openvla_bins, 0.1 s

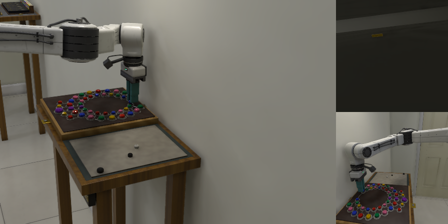R -123 -49 1479, -4 92 40, 52 36 -77, 12. Base. Camera 600, 4 -92 -40

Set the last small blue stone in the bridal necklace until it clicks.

128 132 130 128 128 128 1 128 128 128
